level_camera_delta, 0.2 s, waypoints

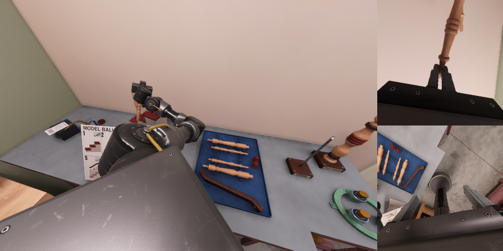R 395 193 20, 0 100 0, 50 0 -87, 110. L -303 356 779, -31 16 94, -91 -34 -24, 9. Base. Head 60 42. Camera 759, 0 67 74, 100 0 0

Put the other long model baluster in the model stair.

R501500500 L480491517514489491491 B500500500
